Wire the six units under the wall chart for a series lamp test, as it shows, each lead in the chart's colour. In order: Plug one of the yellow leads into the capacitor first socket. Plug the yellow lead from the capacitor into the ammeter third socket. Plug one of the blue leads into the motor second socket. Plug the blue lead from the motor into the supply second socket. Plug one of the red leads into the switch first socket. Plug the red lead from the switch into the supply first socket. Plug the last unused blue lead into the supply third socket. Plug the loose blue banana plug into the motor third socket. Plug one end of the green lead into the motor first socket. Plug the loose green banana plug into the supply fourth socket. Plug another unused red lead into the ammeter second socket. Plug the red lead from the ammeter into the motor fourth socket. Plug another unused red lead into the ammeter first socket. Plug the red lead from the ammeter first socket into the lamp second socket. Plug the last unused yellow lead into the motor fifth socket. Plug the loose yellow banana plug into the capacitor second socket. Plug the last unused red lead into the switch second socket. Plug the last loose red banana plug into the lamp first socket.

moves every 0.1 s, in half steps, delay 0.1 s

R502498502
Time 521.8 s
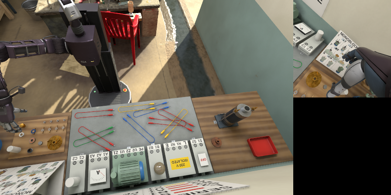C563 R354671302500600500508500400081t513490603i518589604m503590605r489590602l476588586e315639381

Rm500499500
Ri498500500m500484499r500491501l500498501
Ri496500500m500463488r500464495l502480506
Ri496500500m501452468r502446473l505455497
Ri497500500m502463463r502455456l506448474
Rm502482472l504465460
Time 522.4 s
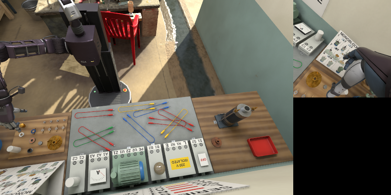C563 R354671302500600500508500400063t513490603i514589604m504541579r491537579l480545584e315639381

hold
Rm500498494l500499486
Rm500500496r500500498l501500498
R502496502m500500496r500501497l500500498
R502486502r500501497l501500498e498488500
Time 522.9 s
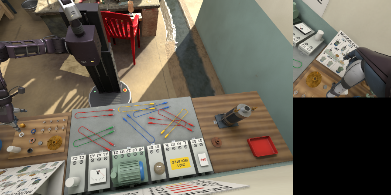C563 R354671302500600500508500400061t513489603i513589604m505536563r491533558l482532552e315639381

R502474502m500500499e498474500
R502462502l500500499e498462500
R502454504r500500499e500456502
R502442504e502454502
R502446502e502456500
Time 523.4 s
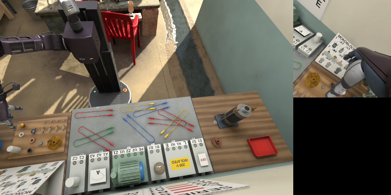C563 R354661303500600500508500400061t513489603i513589604m505536562r491534556l482532550e315630381

R502454502e500458500
R502462502e498460500
R502458502e498460500
R502456502e500458500
R502458502e500460500
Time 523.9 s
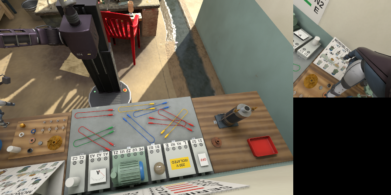C563 R354649302500600500508500400061t513489603i513589604m505536562r491534556l482532550e315619381

R504460502e498462500
R502460502e498460500
R502454502e498458500
R502452502e500456500
R502454502e500456500
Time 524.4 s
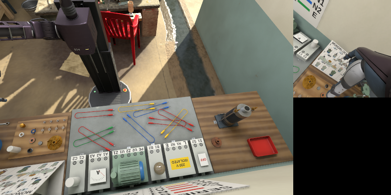C563 R354638302500600500508500400061t513489603i513589604m505536562r491534556l482532550e315608381

R502456502e498458502
R502458502e498458500
R502462504e496458500
R504470504e496462500
R502482502e496478500
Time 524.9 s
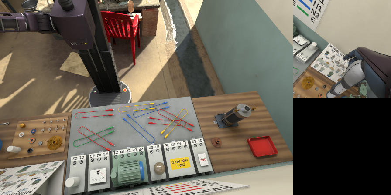C563 R354628303500600500508500400061t513489603i513589604m505536562r491534556l482532550e315597381

hold
R502498502
hold
hold
hold
B502501506
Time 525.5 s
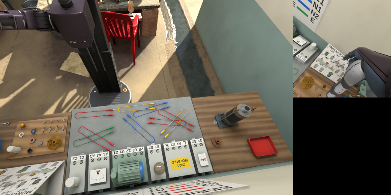C563 R354628302500600500508500400061t513489603i513589604m505536562r491534556l482532550e315596381

B506504516
B510507529
B515510541
B519513552
B522516560
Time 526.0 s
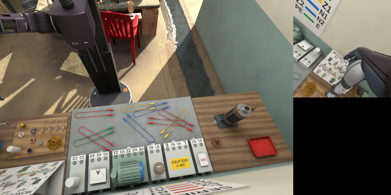C563 R373627295500600500518500402061t513489603i513589604m505536562r491534556l482532550e329596365

B523518568
B525519573
B526519576
B526520576
B526519575
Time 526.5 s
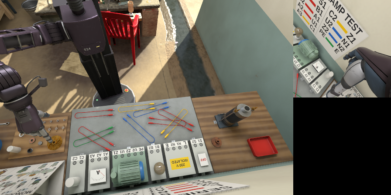C563 R428628281500600500543500410061t513489603i513589604m505536562r491534556l482532550e368596337

B525518572
B524517568
B521516559
B518513550
B513510540
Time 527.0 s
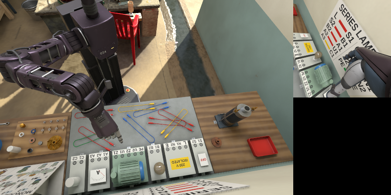C563 R481628282500600500564500423061t513489603i513589604m505536562r491534556l482532550e406596322

B509507528
B505503515
hold
hold
hold
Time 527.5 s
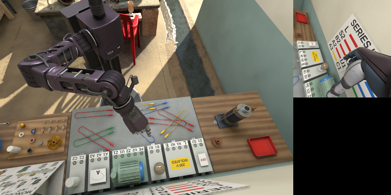C563 R495628285500600500570500428061t513489603i513589604m505536562r491534556l482532550e415596320

hold
hold
hold
R502500502496498500500
R508504502492494498500
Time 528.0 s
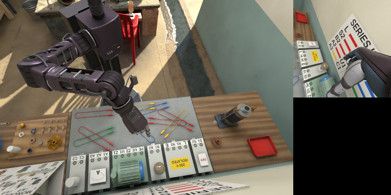C563 R496628285500600500570500428061t513489603i513589604m505536562r491534556l482532550e415596320

R520508503486488499500
R532510505480482497500
R544512508474474495500
R553514514468468495500
R559514521462462494500
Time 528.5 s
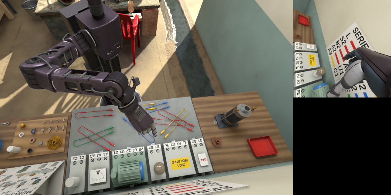C563 R503630285504599484580487441061t513489603i513589604m505536562r491534556l482532550e417598319

R568514533458454492500
R576514547454446490500
R581516564451438488500
R582516584447432488500
R577516603445426488500
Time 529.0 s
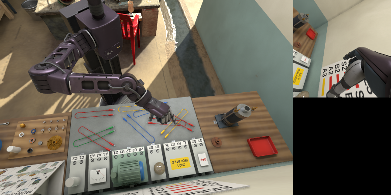C563 R523634296527584453594466493061t513489603i513589604m505536562r491534556l482532550e423603317

R571520619443422488500e530522495
R562526631441418489500e534516498
R550534644440414491500e540514500
R537544651440412493500e544514502
R519558653438410495500e546512506
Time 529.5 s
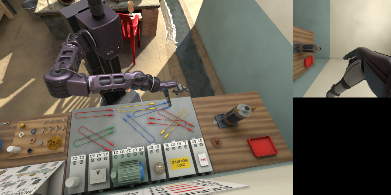C563 R540640328571552452566476571061t513489603i513589604m505536562r491534556l482532550e433607317

R501572652436408497500
R481586649434406501500
R460598638434404503500e553510514
R441612623432400505500e553512516
R424620599434402507500e553514518
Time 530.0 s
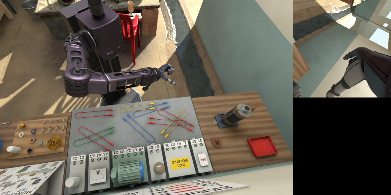C563 R536661367593536500489528595061t513489603i513589604m505536562r491534556l482532550e446610320

R413622578434402509500e553514520
R406620552432402511500e551512522
R409614524432406509500e549512524
R416604502432408507500e547514524
R427592481432412507500e547516526
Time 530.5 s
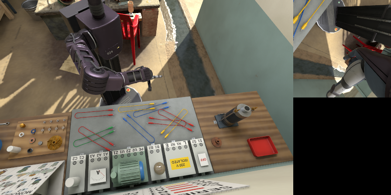C563 R513692382568557547428565525061t513489603i513589604m505536562r491534556l482532550e458614325

R442580465432416505500e545518526
R460566456436420501500e541516526
R478550453438426497500e539514528
R494536454440432495500e537514528
R508524458444438492500e535514528
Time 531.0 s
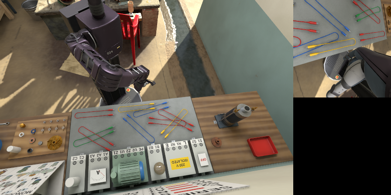C563 R500711372533585541443552437061t513489603i513589604m505536562r491534556l482532550e468618332

R520514465449442488500e531512527
R527506473453446486500e527514523
R529500483459454486500e525512523
R532494489465460486500e521510521
R532492495469464485500e519508519
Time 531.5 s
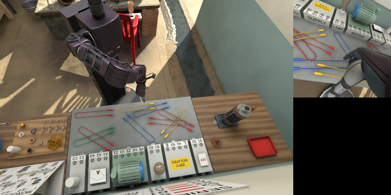C563 R505714363527594519483524405061t513489603i513589604m505536562r491534556l482532550e474621337

R528490501473470485500e515508513
R524490503479476487500e513506513
R518492505483482489500e508508508
R512494505488486493500
R508496506494492494500
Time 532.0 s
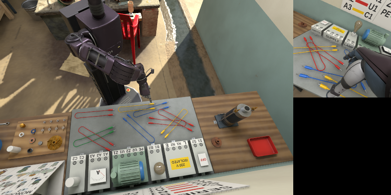C563 R512711362536593506511502401061t513489603i513589604m505536562r491534556l482532550e478623341

hold
hold
R498500502500500500500
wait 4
R500498502
hold
hold
R500504504t500502501i500498501
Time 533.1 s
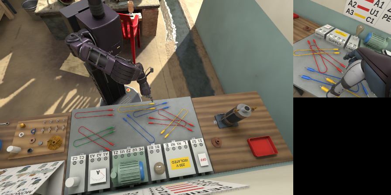C563 R513711363537593505514500401061t513489603i513589604m505536562r491534556l482532550e478623341

R502514504t500509500i499491499e500520496
R504538504t500512496i500489496e502542496
R506566502t500512494i500487491
R506594504i500488487e500596502
R504614506i500489491e488622501
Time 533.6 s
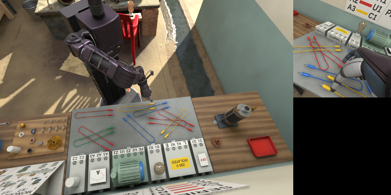C563 R514721363537593505514500401037t515506603i513574599m505536562r491534556l482532550e479631341

R502616504498498500500i501490495e474628501
R500606502t498495491i500497499e464618502
R500578502t499500487i501497499e466590503
R498550502t500509491i500499500e478554505
R500522500t501510494
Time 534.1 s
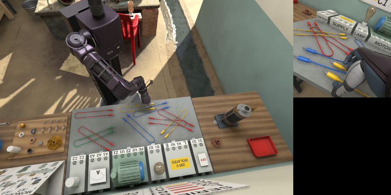C563 R514747364537593505514500401029t513508594i514563591m505536562r491534556l482532550e472662343

Rt500506500i501492498m500500499r500500499l500501499
R500500502t500498500i500499500m500501500r500499500l500501500
Rt500503498i501496499r500500499
Rt500502498i499504501m500500501r500500501
R502504504500502500500t500504499i500496501
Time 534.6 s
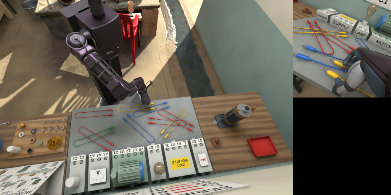C563 R514748363537593505514500401020t513516591i514559591m505537562r491534555l482533550e472663343

R508514504t500504500i500496501e496516506
R512522505500504502500t501505500e490530510
R512528505500504502500i501495500e482540511
R510530504500504502500t501504500i501495500e480540511
R506526502i501495500r500500499e486532511
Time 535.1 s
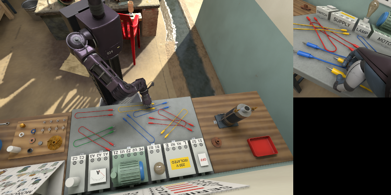C563 R517754364536593504512500401011t514521591i515554592m505536563r491534556l482533550e469670345

R502516502t500503500i500495500e490518506
R500510502t500503500i500495500
Rt500504500i500495500
Rt500504500i501494500
R500502502t500504500i501494499
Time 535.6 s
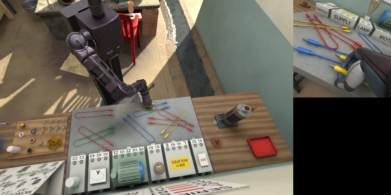C563 R517757364536593504511500401004t514526591i515548593m505536563r491534555l482533550e468673346

Rt500505497i501494496m500500499
Rt502517491i504484489m500500498r500500498l501500498
Rt504525483i506477480m500500497
Rt504527481i506476478m500500497r500500497
Rt504526482m500500497l500500498
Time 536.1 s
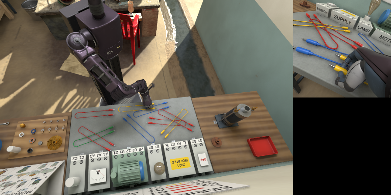C563 R517757364536593504511500401001t515528590i516546591m505536560r492534554l482533549e468673346

Ri506476479m500500497r500500498
Rt504526481i506475478r500500498l500500498
R500498502m500500497r500500498l501500498
R500492502
R500478502502502500500m500500497r500500498l500501498
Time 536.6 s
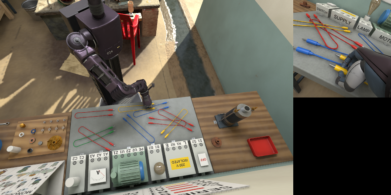C563 R517756364536593504511500401000t514529590i516547592m505537556r492534550l482533546e468673346

R500458500504504500500t504523484i506476481r500500498
R500428496510512502500t503519488i504480486m500500498l500500498e519434469
R498402492518520505500t502515492i503483490m500500498r500501498l500501498e526400461
R495378484524530507500m500501498e518382455
R493364478528536509500t503518490i504481487m500501499e508360456
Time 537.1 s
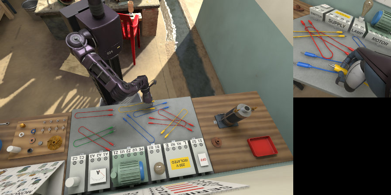C563 R517736362535593510497512401001t514528591i516546593m505537552r492534548l482535543e471654337

R489358472526540509500t504521487i505479484r500501499e505342470
R487358469524544509500t505524484i505478481
R486360465526546507500t505526481i506477479r500501500e467350479
R486360461528546503500t506528479i507475476r499501500e447364476
R486360459530546495500e425378475
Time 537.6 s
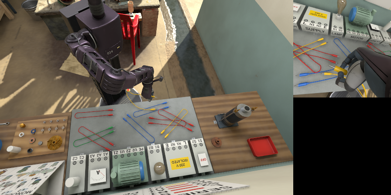C563 R514700354536592519460533415001t513528591i516546592m505537552r492535547l482535543e465617330

R484364459533546485500e405404468
R484370459539544474500r500501500e384434461
R486374459543542466500
R486382459542540462500
R486386461544538460500
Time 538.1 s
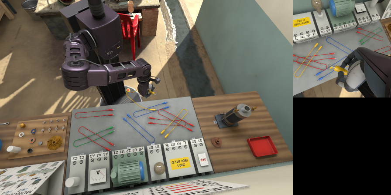C563 R511667343564571529446569452001t514529591i515546592m505537552r491536547l482535543e436602320

R488388464546536460500
R488382462546538462500
R488376460547538468500
R488372462545538474500
R488368464543540478500
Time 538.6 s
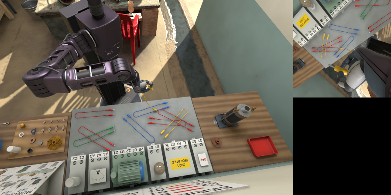C563 R508634332591535524463593502001t514529591i515546592m505537552r491536547l482535543e412605317

R491368466539542482500
R493376472533540483500
R493388480527538481500e481472515
R495414486519530483500e483474515
R498444494512520489500
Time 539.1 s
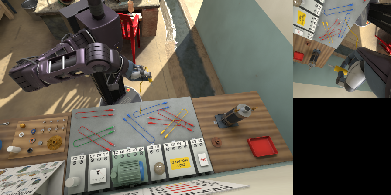C563 R506604324599516499485591538001t514529591i515546592m505537552r491536547l482535543e406599320

R502474498506510494500
hold
R502500502
hold
hold
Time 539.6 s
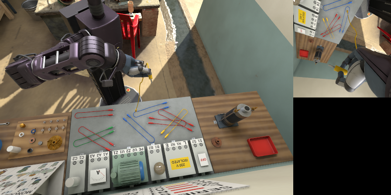C563 R506601323599514495490591541001t514529591i515546592m505537552r491536547l482535543e406598320

hold
hold
R502500504
R502500506
hold
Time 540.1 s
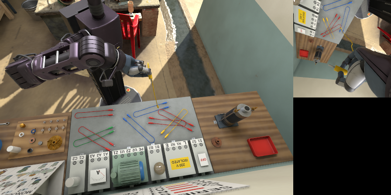C563 R506601323599514495490591541001t514529591i515546592m505537552r491536547l482535543e406598320

hold
hold
hold
hold
hold
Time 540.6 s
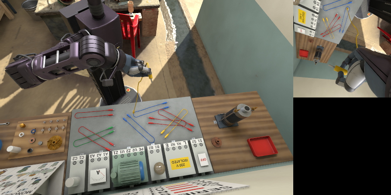C563 R506601323599514495490591541001t514529591i515546592m505537552r491536547l482535543e406598320

hold
hold
hold
hold
hold
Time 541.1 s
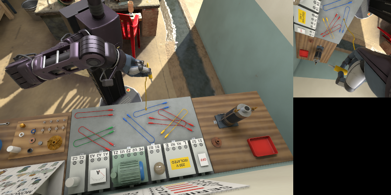C563 R506601323599514495490591541001t514529591i515546592m505537552r491536547l482535543e406598320

hold
hold
hold
hold
hold
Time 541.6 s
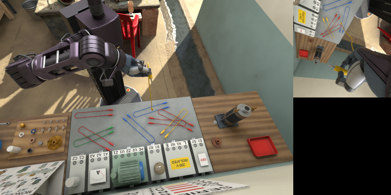C563 R506601323599514495490591541001t514529591i515546592m505537552r491536547l482535543e406598320

hold
hold
hold
hold
hold
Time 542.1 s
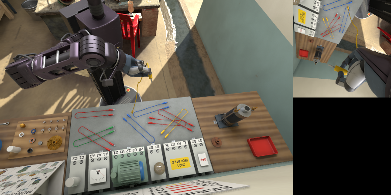C563 R506601323599514495490591541001t514529591i515546592m505537552r491536547l482535543e406598320

hold
hold
hold
hold
hold
